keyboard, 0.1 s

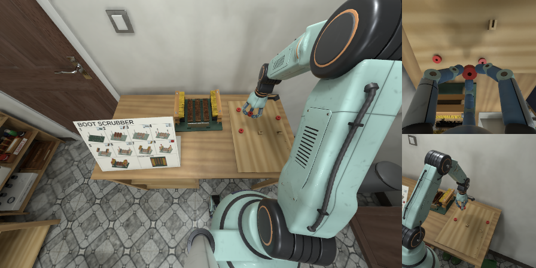R 275 603 454, 1 100 1, -48 1 -88, 25, tips 0 -20 146, 19 11 147, -17 10 146. Base. Head 0 62. Camera 741, 0 88 47, 100 0 0

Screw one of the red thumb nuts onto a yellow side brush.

> a22 r7 w2 q3 x14
